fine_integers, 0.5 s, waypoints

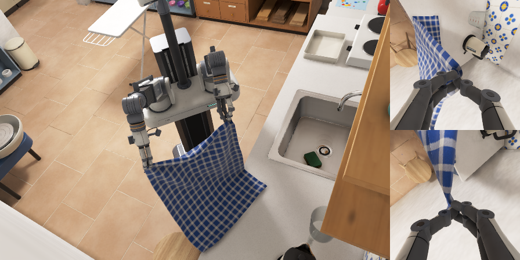R 630 -280 1347, 55 -13 -82, 82 26 51, 0, tips 0 -3 143, 12 1 146, -12 3 146. L 543 90 1348, 68 -13 -72, 70 38 60, 0, tips 0 6 144, 12 -4 146, -12 -4 147. Camera 1329 -107 2336, -62 4 -78, 28 94 -17
63026,-27975,134719,16011,20104,3396,0,0,-307,14322,1151,95,14558,-1151,259,14589,54333,9011,134761,13875,19712,4072,0,0,569,14427,1152,-408,14637,-1152,-353,14687

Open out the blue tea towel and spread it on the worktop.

68384,-34572,142841,13190,18104,3796,0,0,2109,12686,1151,-2008,13272,-1151,-1929,13286,56357,1537,142872,11947,16694,4018,0,0,-2136,12642,1151,1854,13332,-1152,2097,13261
